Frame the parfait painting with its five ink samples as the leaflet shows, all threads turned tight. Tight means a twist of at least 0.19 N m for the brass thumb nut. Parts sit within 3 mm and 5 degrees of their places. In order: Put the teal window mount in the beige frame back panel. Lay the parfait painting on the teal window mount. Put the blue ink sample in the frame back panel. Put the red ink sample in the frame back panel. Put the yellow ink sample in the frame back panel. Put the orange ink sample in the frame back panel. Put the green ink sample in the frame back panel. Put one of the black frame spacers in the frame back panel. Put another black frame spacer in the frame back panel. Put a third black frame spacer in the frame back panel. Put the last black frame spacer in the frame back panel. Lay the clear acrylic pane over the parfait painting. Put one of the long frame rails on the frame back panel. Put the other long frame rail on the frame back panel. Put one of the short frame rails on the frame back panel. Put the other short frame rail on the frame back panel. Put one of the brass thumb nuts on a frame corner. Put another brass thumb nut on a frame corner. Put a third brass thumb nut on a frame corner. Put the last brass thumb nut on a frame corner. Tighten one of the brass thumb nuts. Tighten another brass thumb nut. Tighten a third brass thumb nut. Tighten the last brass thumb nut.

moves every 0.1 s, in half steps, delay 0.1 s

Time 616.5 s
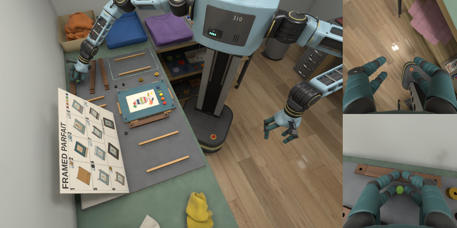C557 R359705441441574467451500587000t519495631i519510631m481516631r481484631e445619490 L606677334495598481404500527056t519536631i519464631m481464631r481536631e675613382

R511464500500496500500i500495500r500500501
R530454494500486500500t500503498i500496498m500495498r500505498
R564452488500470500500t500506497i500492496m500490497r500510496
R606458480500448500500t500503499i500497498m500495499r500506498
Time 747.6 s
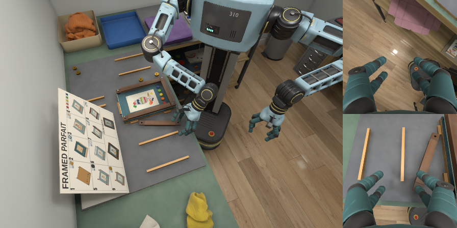C557 R509696356452583472456505590063t519460631i519540631m481540631r481461631e474633420 L595683341486597480418500558055t519535631i519465631m481465631r481535631e669614386

R480496519514412486500t500501500i500499500m500499500r500501500
R480496519516406487500
R480496519519404488500
R479496517520404490500
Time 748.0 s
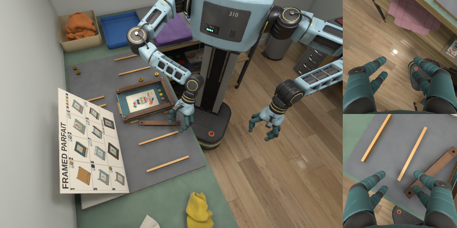C557 R506695359477589460418504557059t519462631i519537631m481537631r481463631e460628430 L594683342486597480418500558055t519535631i519465631m481465631r481535631e669614386

R481498517521406493500
R480498515520406496500
R480498515521406498500
R480496515520404502500
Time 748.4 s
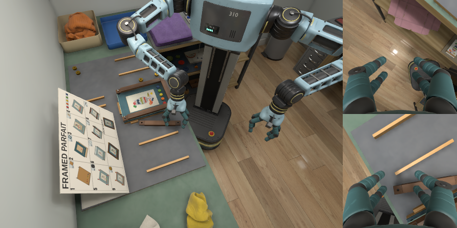C557 R503695362501594466400503505060t519462631i519538631m481538631r481463631e453623436 L594683342486597480418500558055t519535631i519465631m481465631r481535631e669614386

R482498514519404505500
R484498513518404508500
R486498512517404510500
R486498514516402513500
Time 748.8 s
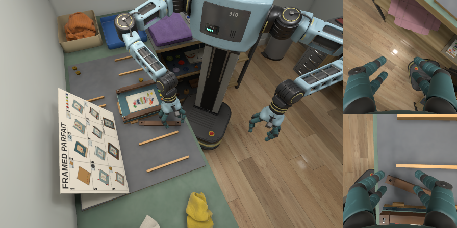C557 R500695364513597482413503451060t519462631i519538631m481538631r481463631e453621436 L594683342486597480418500558055t519535631i519465631m481465631r481535631e669614386

R486500514513402516500
R487502516510404518500
R489508515508404520500
R489514515506408519500
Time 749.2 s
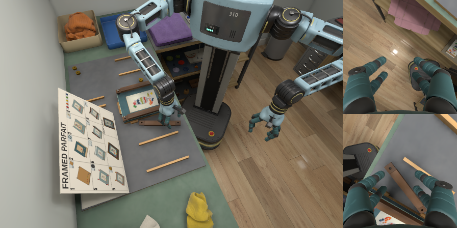C557 R498695366510599496453501412060t519462631i519538631m481538631r481463631e455620432 L594683342486597480418500558055t519535631i519465631m481465631r481535631e669614386

R491524515503422518500
R492530512501442513500
R495524509501466508500
hold
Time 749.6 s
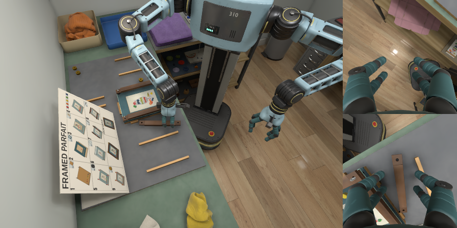C557 R496699368501600501495501400060t519462631i519538631m481538631r481463631e457621430 L594683342486597480418500558055t519535631i519465631m481465631r481535631e669614386

R499504503
hold
hold
hold
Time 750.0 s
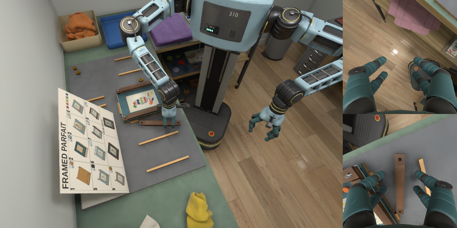C557 R496701369500600501499501400060t519462631i519538631m481538631r481463631e458621430 L594683342486597480418500558055t519535631i519465631m481465631r481535631e669614386

hold
R499516503497500499500t500505500i500495500m500495500r500505500
R500532504496500500500
R498540505t500505500i500495500m500495500r500505500
R499534503t500505500i500495500m500495500r500505500
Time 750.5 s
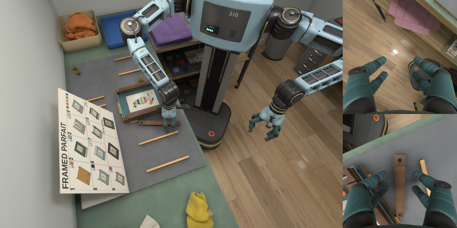C557 R496705369500600500499500400052t519466631i519534631m481534631r481466631e458623430 L594683342486597480418500558055t519535631i519465631m481465631r481535631e669614386

R499522503t500505500i500495500m500495500r500505500
R499512503t500505500i500495500m500495500r500505500
Rt500505500i500495500m500495500r500505500
Rt500506500i500495500m500495500r500505500
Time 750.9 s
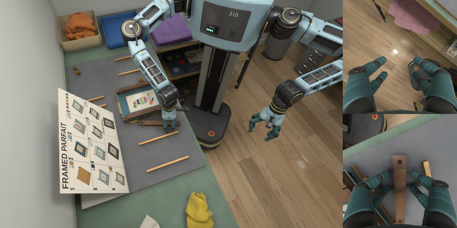C557 R496708369500600499499499400041t519472631i519529631m481529631r481471631e458625430 L594683342486597480418500558055t519535631i519465631m481465631r481535631e669614386

Rt500506500i500495500m500495500r500505500
Rt500506500i500495500m500495500r500505500
Rt500506500i500495500m500495500r500505500
Rt500506500i500495500m500495500r500505500
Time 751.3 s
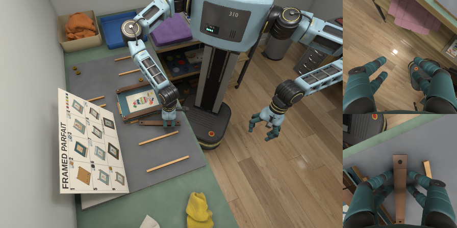C557 R496708369500600499499499400028t519479631i519524631m481524631r481477631e458625430 L594683342486597480418500558055t519535631i519465631m481465631r481535631e669614386

Rt500506500i500495500m500495500r500505500
Rt500506500i500495500m500495500r500505500
Rt500501500i500499500m500499500r500505500
R501496502t500505498i500494498m500494498r500505498
R501484502t500513495i500481493m500482493r500516494
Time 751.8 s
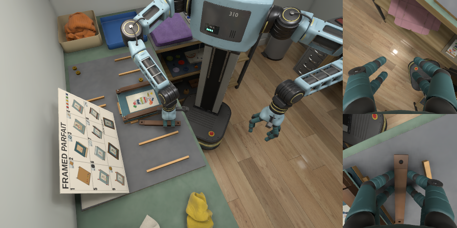C557 R496708369500600499499499400023t519482632i519522632m481521632r481481631e458624430 L594683342486597480418500558055t519535631i519465631m481465631r481535631e669614386

R500468500t500520490i500470486m500471486r500527487
R497446499500502500500t500522489i500467483m500468483r500530484
R490430498500504500500m500469484
R470414484500512500500
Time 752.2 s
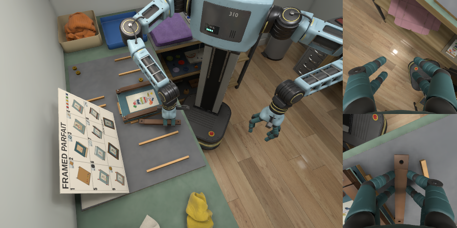C557 R496702368500600499498499400019t519485631i519520631m481519631r481483630e457621431 L594683342486597480418500558055t519535631i519465631m481465631r481535631e669614386

R444408469500522500500r500528485
R408428460500540500500
R381460469500558500500
R364486502500574500500
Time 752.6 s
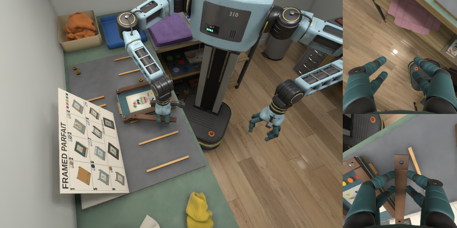C557 R488689364500600499487499401019t519485630i519520631m481519631r481483630e455616432 L594683342486597480418500558055t519535631i519465631m481465631r481535631e669614386

R362498538500586500500e456490562
R367500571500592500500
R376500588501594502500
R385504593501592502500
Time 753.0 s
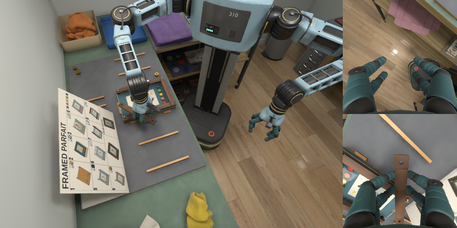C557 R465688367501600499443500418019t519485630i519520631m481519631r481483630e449615441 L594683341486597480418500558055t519535631i519465631m481465631r481535631e670614386

R394512589501586502500
R415522572501568502500
R440528553500548500500
R467522529500526500500
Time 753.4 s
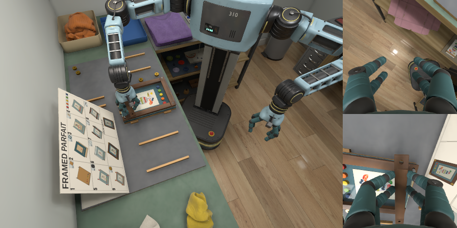C557 R445690383500600499409499459019t519485630i519520631m481519631r481483630e441615458 L594683342486597480418500558055t519535631i519465631m481465631r481535631e670614386

R486512514
hold
R501498502501500502500
R503498501
